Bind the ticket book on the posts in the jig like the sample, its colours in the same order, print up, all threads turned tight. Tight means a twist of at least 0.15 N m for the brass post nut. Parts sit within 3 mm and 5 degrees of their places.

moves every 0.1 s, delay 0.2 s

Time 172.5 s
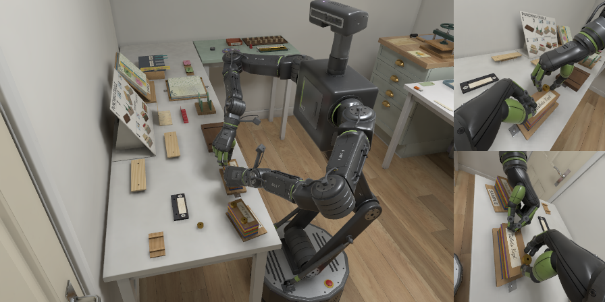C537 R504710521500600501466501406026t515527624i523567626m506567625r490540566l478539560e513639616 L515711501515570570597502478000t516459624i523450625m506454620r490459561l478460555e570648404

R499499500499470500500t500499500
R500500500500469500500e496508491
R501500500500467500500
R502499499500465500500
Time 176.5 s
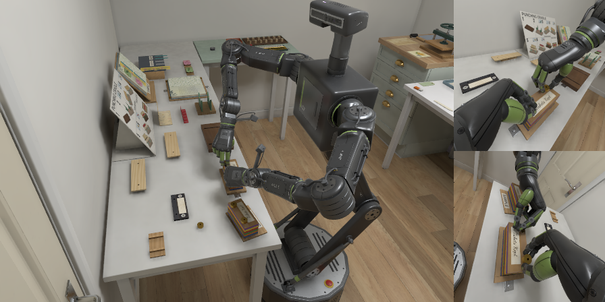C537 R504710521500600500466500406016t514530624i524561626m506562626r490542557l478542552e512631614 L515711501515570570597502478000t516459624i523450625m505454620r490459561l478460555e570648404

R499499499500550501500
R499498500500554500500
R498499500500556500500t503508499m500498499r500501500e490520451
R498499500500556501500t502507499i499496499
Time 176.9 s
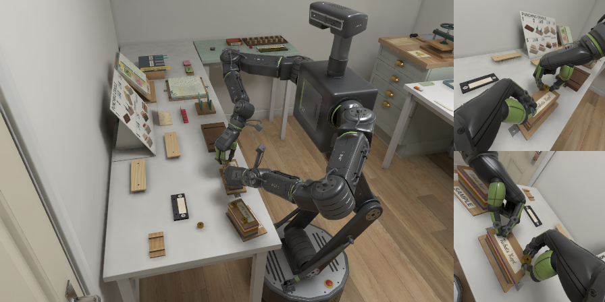C537 R504711521500600500419500442016t514530624i524561626m506561625r490542557l478542552e509641608 L515711501515570570597502478000t516459624i523450625m505454620r490459561l478460555e570648404

R499499500501540501500t501504499i500499499m500499499
R500500500501518500500t500501499i500501500m500501500r500499500
Rt500498499i500504500m500503500
Rt501497500i500505501m500505501
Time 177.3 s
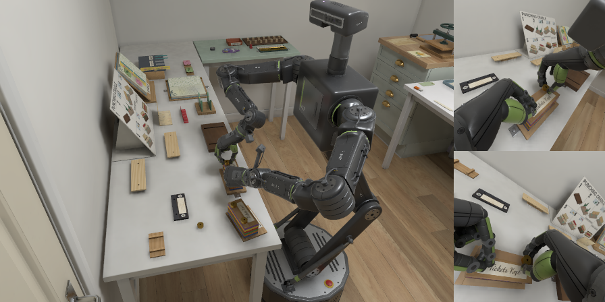C537 R504710521500600499401500512017t514529625i523560625m506561625r490542557l478542552e506650591 L515711501515570570597502478000t516459624i523449625m506454620r490459561l478460555e570648404

Ri500504500
Rm500503500
Ri500502500m500502500
Rt500501500i500503500r500500503l500498504
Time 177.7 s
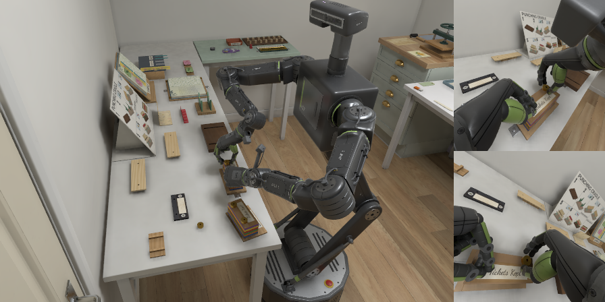C537 R503710521500600500401500516025t515526624i524565626m506565626r490541557l478542552e506651589 L515711501515570570597502478000t516459624i523449625m505454620r490459561l478460555e570648404

R501499500i500502500r500499504l500499503
R502499500500499500500l501498505
R502499500500483500500r500498503l501499504e500490514
R501499501500461500500r500499503l501499503
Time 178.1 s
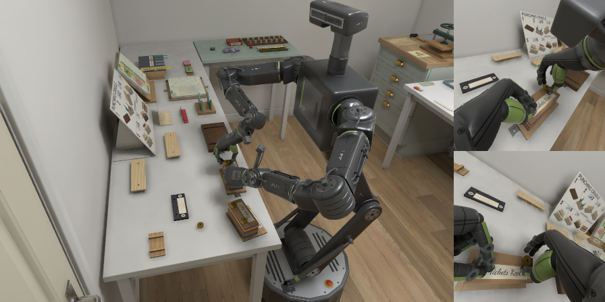C537 R504710521500600500401500516027t515526624i524568626m506567626r490541561l478540555e506651589 L515711501515570570597502478000t516459624i523449625m505454620r490459561l478460555e570648404

R501499501500448500500e506477548 Lm500496504
R502500501500445500500r500500502l500500501
R502499500500446500500
R501499500500448499500r500501502e510476530 Lt500496499e501508501
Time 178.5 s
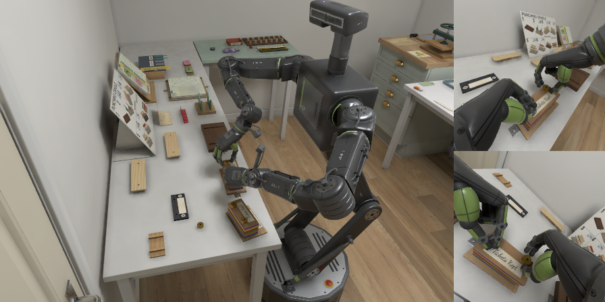C537 R504710521500600501409501459027t515526624i524568626m506567626r490539564l479539559e507644601 L515711501515570570597502478000t516459624i523449625m505454620r490459561l478460555e570648404

R500499500499459500500
R499498499498479500500
hold
hold
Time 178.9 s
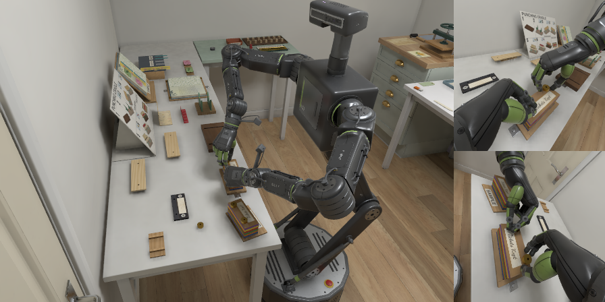C537 R504710521500600501453500412027t515526624i524568626m506567626r490540566l478539559e511635614 L515711501515570570597502478000t516459624i523449625m505454620r490459561l478460555e570648404

hold
hold
Re502514505 Le501508501
Re504525507
Re505527507
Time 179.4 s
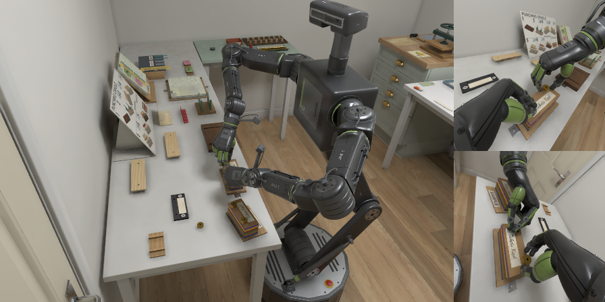C537 R504710521500600500454500411027t515526624i524568626m506567626r490540566l478539559e512635614 L515711501515570570597502478000t516459624i523449625m505454620r490459561l478460555e570648404

Re506527507
Re507529506
Re507527505
hold
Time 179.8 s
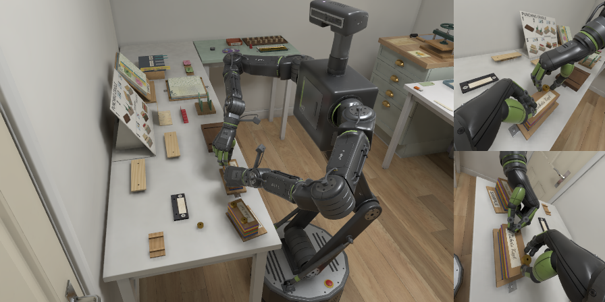C537 R504710521500600500454500411027t515526624i524568626m506567626r490540566l478539559e514646618 L515711501515570570597502478000t516459624i523449625m505454620r490459561l478460555e570648404

Re502507501 Lt500495498
hold
hold
hold
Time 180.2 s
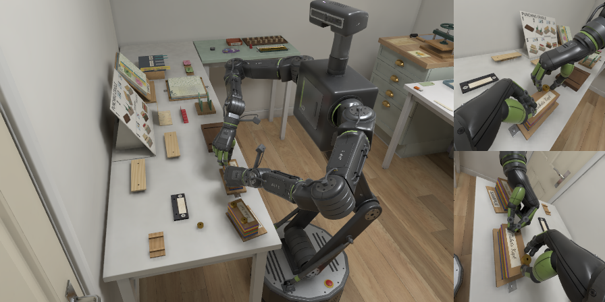C537 R504710521501600500454500411027t515526624i524568626m506567626r490540566l478539559e516653619 L515711501515570570597502478000t516459624i523449625m505454620r490459561l478460555e570648404

R501499499500486500500e496481500
R502500500500472500500e493466497
R500499500500468500500e492464493
R500499500500468500500
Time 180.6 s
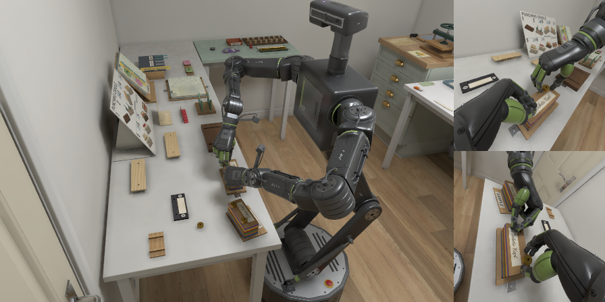C537 R504710521500600500467500406027t515526624i524568626m506567626r490540566l478539559e515650619 L515711501515570570597502478000t516459624i523449625m505454620r490459561l478460555e570648404

R499499500500468500500
R500499500500467500500e495502489 L504514497
R501500500500464500500 Lm501496505
R501499499500458500500 Lt500495499
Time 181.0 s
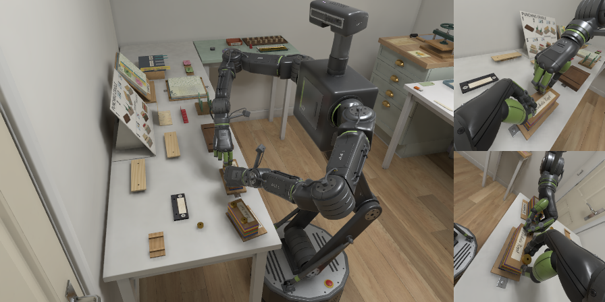C537 R504710521500600501514501401027t515526624i524568626m506567626r490540566l478539559e513641616 L515711501515570570597502478000t516459624i523449625m505454620r490459561l478460555e570648404

R502499500500451500500
R501499500500447500500e489509459
R500500500500445499500
R500500500500444500500e491500447
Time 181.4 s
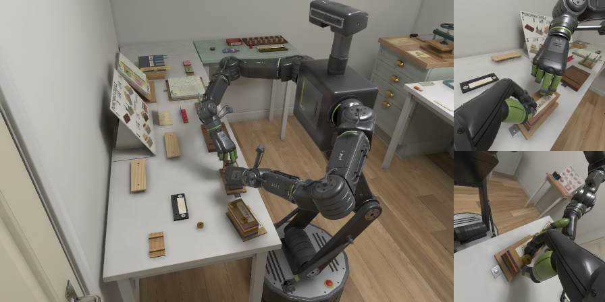C537 R504710521500600500571500430027t515526624i524568626m506567626r490540566l478539559e509646606 L515711501515570570597501478000t516459624i523449625m506455620r490459561l478460555e570648404

R500500500500443500500
R499499500501444501500
R500499501501448501500t500505500i500494500m500494500e500493458
R500499501501468501500
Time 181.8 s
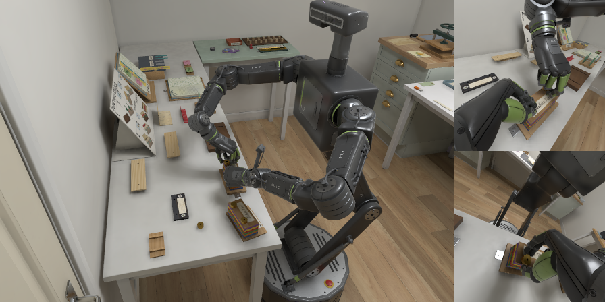C537 R504710521501600499600499506027t515526624i524568626m506567626r490540566l478539559e505647586 L515711501515570570597501478000t516459624i523449626m506454620r490459561l478460555e570648404

R499500501501489501500t500505500i500494500m500494500
R500500502500498500500t500499500i500494500m500494500
R500500502t500502499i500498499m500498499
Rt501507498i499497499m500498498r500500499l501500499
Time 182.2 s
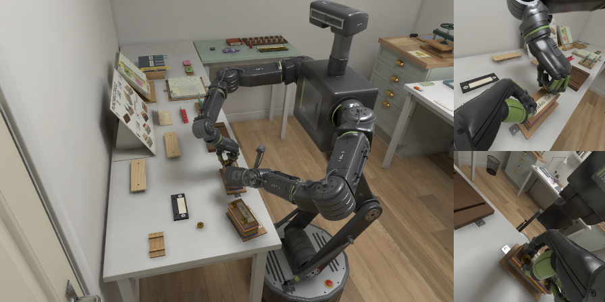C537 R504710521500600500590500543018t515529625i524561626m506561626r490540566l478539559e505645574 L515711501515570570597502478000t516459624i523449626m506454620r490459561l478460555e570648404

Rt501510498m500498498r500500497l501500497
Rt501507499i500499500m500498499
Ri500498499r500500497l500500497
R500500501500503500500m500497499r500500497l500501498
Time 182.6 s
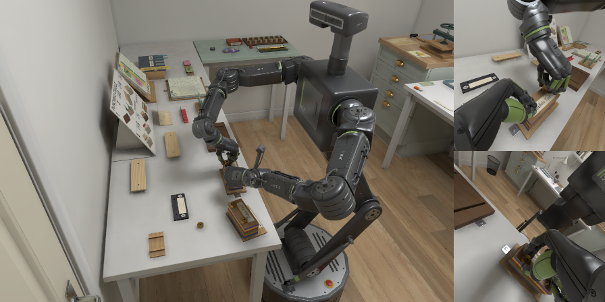C537 R504710521500600500590500543017t515530624i523561626m506561625r490540564l479539557e505645575 L515711501515570570597502478000t516459624i523449626m506454620r490459561l478460555e570648404

R500500501500523500500 Lm500496504
R501500501500544500500e499504532
R501500501500553500500i499497499r500501498l500501499
R501500500500555500500t501507498m500496499
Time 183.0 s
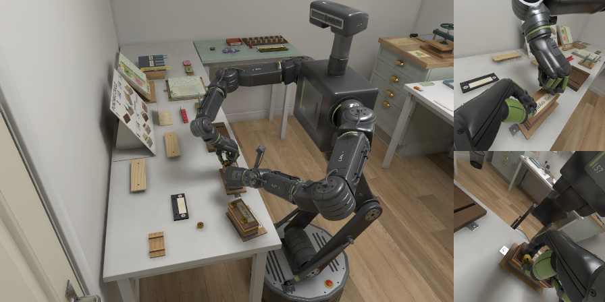C537 R504710521500600500598500521017t515530625i524561625m506561625r490540561l479540555e505646577 L515711501515570570597502478000t516459624i523449626m506454620r490459561l478460555e570648404

R501500500499556500500t502508498r500501498l500501498e506501550 Lt500496498
R501499500499557501500r500501498
R501499500499557501500e511490547
R501500500499554500500m500496498e510481537
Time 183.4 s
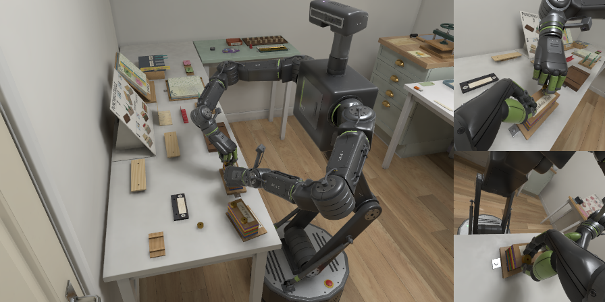C537 R504710521500600501582500443016t515530624i524561625m506561626r490541559l478541553e507647597 L515711501515570570597502478000t516459624i523449626m506454620r490459561l478460555e570648404

R501499500499543500500e506471522
R501499500499531500500e503467509
R501500499500526500500e501463500
R501500500500525500500
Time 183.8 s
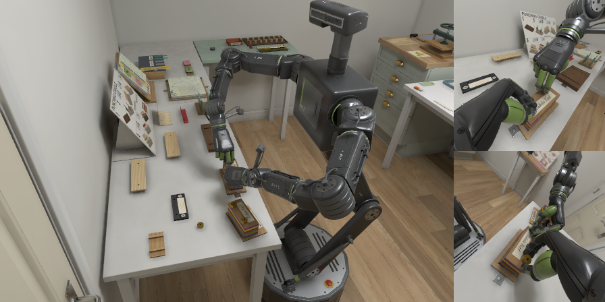C537 R504710521500600501526501403017t515530624i524561625m507562625r490542558l478541553e511639612 L515711501515570570597502478000t516459624i523449626m506454620r490459561l478460555e570648404

R502499500500524500500 Lt500495499
R502499500500523500500e501489500
R502500500500523500500
R501500500500523500500
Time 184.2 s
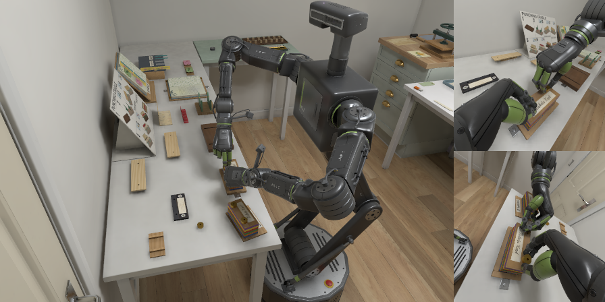C537 R504710521500600500486500401017t514531624i524561625m507562625r490542558l478541553e511625611 L515711501515570570597501478000t516459624i523449626m506454620r490459561l478460555e570648404

R501499500500523500500 Lm501496505
R501499500500529500500
R500499500500540500500e496526492
R500499499500549501500
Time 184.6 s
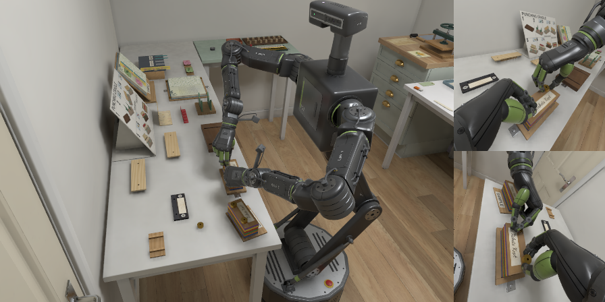C537 R504710521500600500457500410017t514531624i524561625m507562626r490542558l478541553e512631614 L515711501515570570597501478000t516459624i523449626m506455620r490459561l478460555e570648404

R500499499500554501500e488522464
R499499500500556500500
R499499500501556500500
R500498500501548501500t502504499i500498499m500497499e495519454
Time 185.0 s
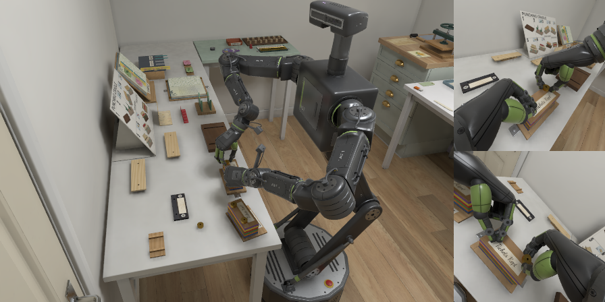C537 R504710521501600499408500461017t515531624i524562625m507562626r490542558l478541553e509642606 L515711501515570570597501478000t516459624i523449626m506454620r490459561l478460555e570648404

R500498500501527501500t500501500i500499500m500501500
Rt500499500i500502500m500502500
R500499501501502500500t500497500i500505500m500504500
Rt500497500i500505500m500505500
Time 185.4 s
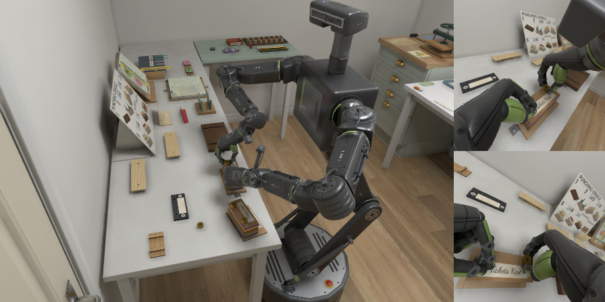C537 R504710521500600499401500515018t514529625i524561625m507563626r490542558l478541553e506649590 L515711501515570570597502478000t516459624i523449626m506454620r490459561l478460555e570648404

hold
Ri500502500r500500502l500500502
Rl501498503
Rt501500500r500497504l500499502
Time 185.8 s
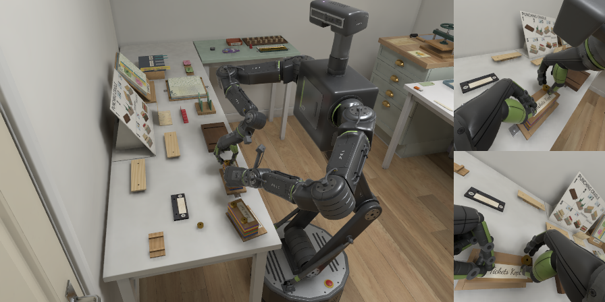C537 R504710521500600500401500516027t514526625i524567625m507568626r490542558l478541553e506649589 L515711501515570570597502478000t516459624i523449626m506454620r490459561l478460555e570648404

Rm500499500r500497504l500500502
R500500500500491500500l500500502
R501500500500470500500r500500502 Lm500496504
R501499501500452500500l500500502e505481544
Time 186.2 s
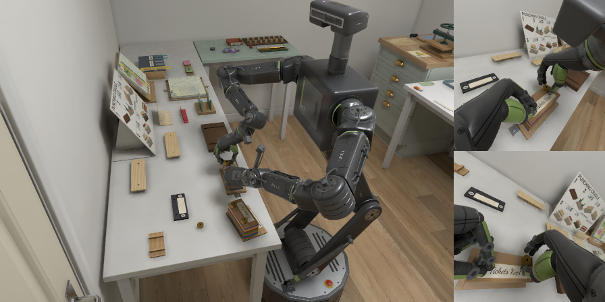C537 R504710521500600500401500511027t515526625i524567625m507567626r490539563l478540556e506649590 L515711501515570570597502478000t516459624i523449626m506454620r490459561l478460555e570648404

R501499501500445500500r500501501
R501499501500445500500r500501501e511477546
R502499501500447499500r500501502l501499502
R502499500499453499500
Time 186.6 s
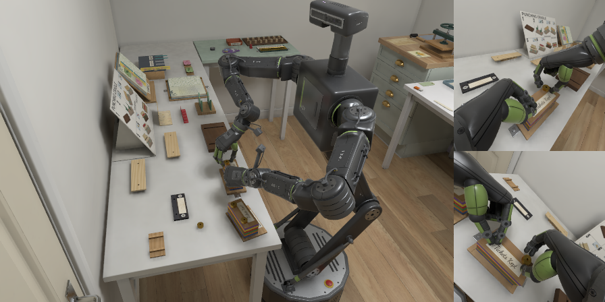C537 R504711521500600501414501448027t515526625i524567625m507567626r490539564l478540558e508643604 L515711501515570570597502478000t516459624i523449626m506454620r490459561l478460555e570648404

R500498499498471500500
R499498499499490500500
R500499500500498500500
R501500500e500498500
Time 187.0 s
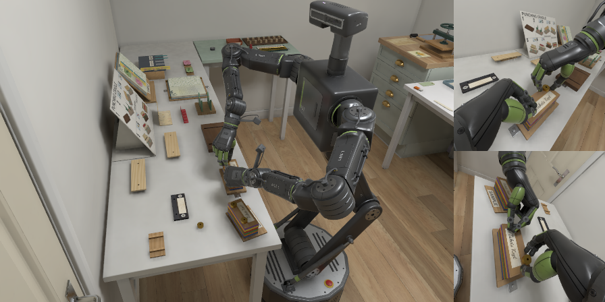C537 R504710521500600500454500411026t515526625i524567625m507567626r490540566l479539560e512634614 L515711501515570570597501478000t516459624i523449626m506454620r490459561l478460555e570648404

Re499497499
hold
hold
hold
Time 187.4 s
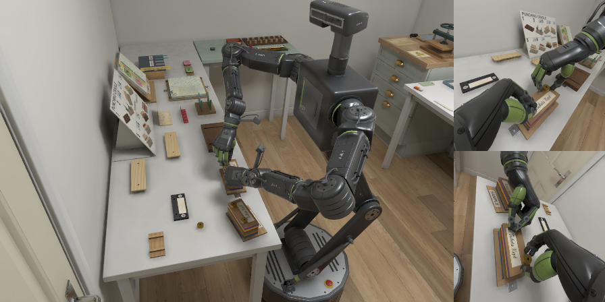C537 R504710521500600500454500411026t515526625i524567625m507567626r490540566l479539560e512634614 L515711501515570569597501478000t516459624i524449626m506454620r490459561l478460555e570648404

Re501510504
Re504522509
R500499500e505527508
Re506528508
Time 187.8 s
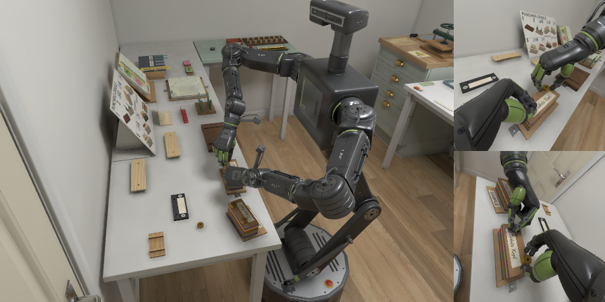C537 R504710521500600500454500411026t515526625i524567625m507567626r490540566l479539560e512635614 L515711501515570570597501478000t516459624i524449626m506454620r490459561l478460555e570647404

Re507529508
Re507527506
Re506520504
hold
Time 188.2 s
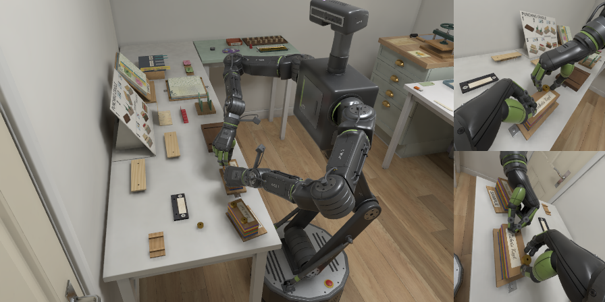C537 R504710521500600500454500411026t515526625i524567625m507567626r490540566l479539560e515650618 L515711501515570570597501478000t516459624i524449626m506454620r490459561l478460555e570647404

hold
hold
hold
R501500499500486500500e496483500
R502500500500472500500e493467497
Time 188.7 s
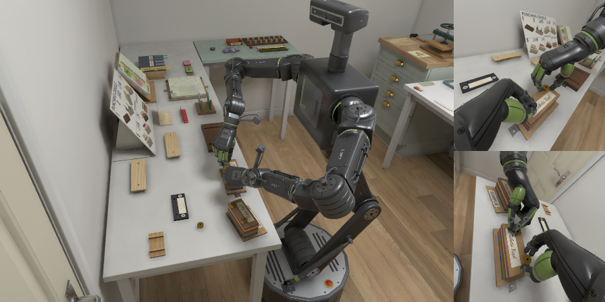C537 R504710521500600500454500411026t515526625i524567625m507567626r490540566l479539560e516652619 L515711501515570570597501478000t516459624i524449626m506454620r490459561l478460555e570647404

R501499500500467500500e491459493
R500499500500468500500
R498499500500470500500
R500499500500469500500
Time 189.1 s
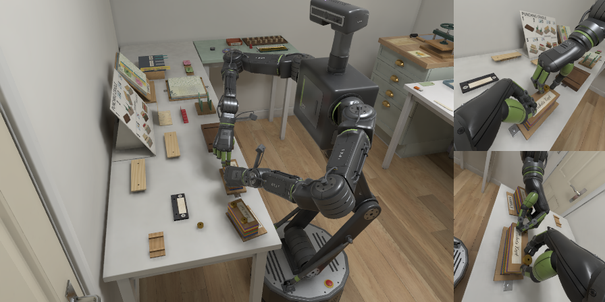C537 R504710521500600500485500401026t515526625i524567625m507567626r490540566l479539560e513641617 L515712501515570570597501478000t516459624i524449626m506455620r490459561l478460555e570647404

R501500501500467500500
R501500500500460500500e493514479
R501499500500453499500
R501499499500448499500e489509460
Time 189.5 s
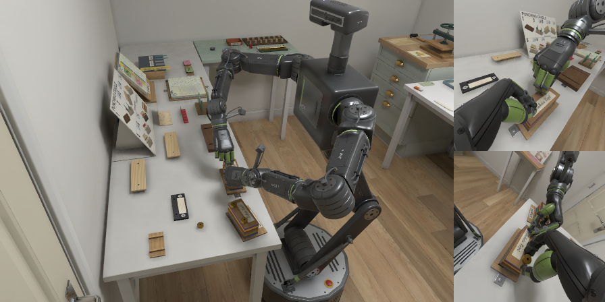C537 R504710521500600501531501405026t515526625i524567625m507567626r490540566l479539560e511642613 L515712501515570570597501478000t516459624i524449626m506455620r490459561l478460555e570647404

R500500499500445500500
R500499500500444500500e492502450
R500499501500444500500
R500499501500444501500e497494451
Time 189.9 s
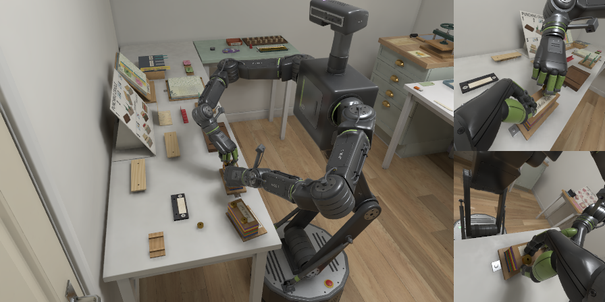C537 R504710521500600500587500451026t515526625i524567625m507567626r490540566l479539560e507646597 L515712501515570570597501478000t516459624i524449626m506455620r490459561l478460555e570647404

R500500500501446501500t500504500i500497500m500496500
R499499500501463501500t500506500i500496500m500494500
Rt500503500i500495500m500494500
Rt499500499i500495500m500494499
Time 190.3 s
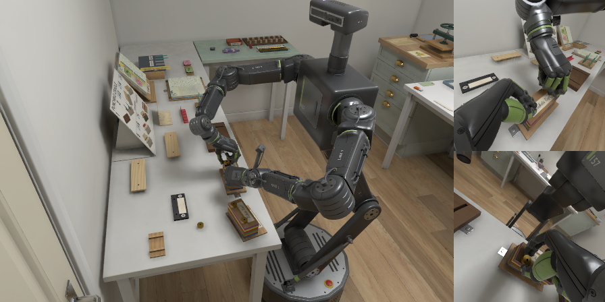C537 R504710521501600499595499531025t515527625i524567625m507566626r490540566l479539560e505645577 L515711501515570570597501478000t516459624i524449626m506454620r490459561l478460555e570648404

Ri500495500m500499499 Lt500496498
R500500501500499501500i500495500
Rt500503500i500499500m499498500
R500500501500500500500t501507499i499498499m499496499r500500498l500500498
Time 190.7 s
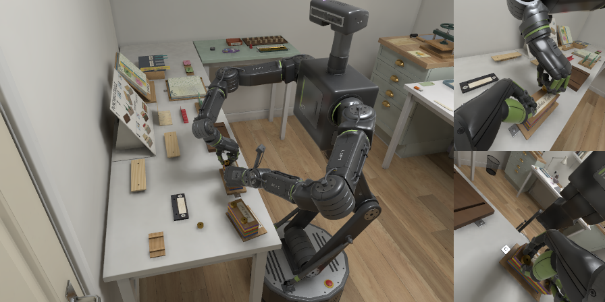C537 R504710521501600500590500543019t515528624i524561626m507561626r490540566l479539560e505645574 L515711501515570570597502478000t516459624i524449626m506454620r490459561l478460555e570648404

Rt501506499r500500497
Rl500500497
Rt500505499r500500497
R500500500500509500500l500500498
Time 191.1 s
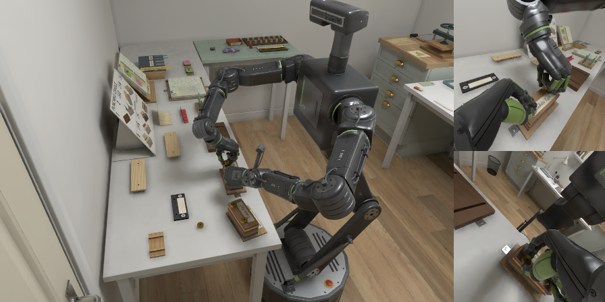C537 R504710521500600500590500544017t515529624i524560625m506561625r490540564l479539558e505645574 L515711501515570570597502478000t516459624i524449626m506454620r490459561l478460555e570648404

R500500500500530500500r500501498l500501498e499502520
R500500500500547501500
R501499500500555500500m500496499r499501498l500501498e501504545
R501500500499556500500t501506499i500497499m500495498
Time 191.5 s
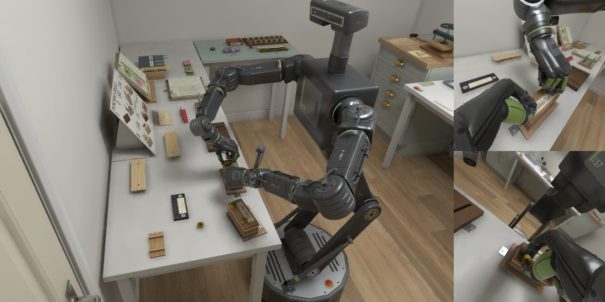C537 R504710521500600500599500516017t514529624i524561625m506561626r491540561l479540555e505645578 L515711501515570570597502478000t517459624i524449626m506454620r490459561l478460555e570648404

R501500500499556500500r500501498e507498551
R501499500500556500500r500501498l500500499
R500499500500556500500t501507498i499497499
R501500500499551500500l500500499e509479533
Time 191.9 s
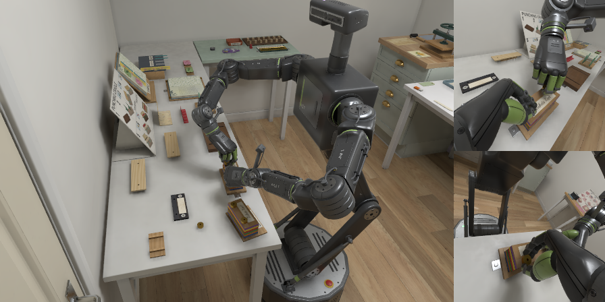C537 R504710521500600501578501438016t514529624i524560625m506561625r490541559l478541554e507646598 L515711501515570570597501478000t516459624i524449626m506454620r490459561l478460555e570647404

R501499500499539501500e504467517
R501499500500528500500e501466503
R501500500500524500500e500463496
R501500500500523501500t502505499i499498499
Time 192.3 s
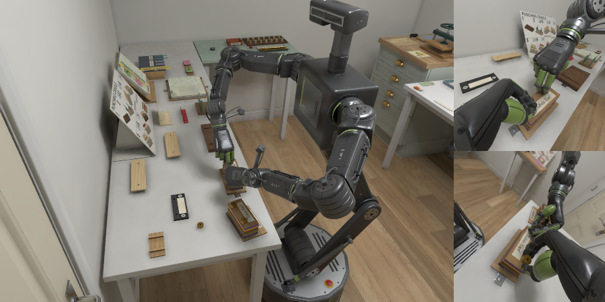C537 R504710521500600501523501403016t514530624i524560625m506561625r490542558l478541553e511637612 L515711501515570570597501478000t516459624i524449626m506454620r490459561l478460555e570647404

R501499501500523500500t502504499l501500500e501478495
R501499501500522499500r500500501l501500501
R502500501500521500500
R501500500500522500500t501505499 Lt500496499
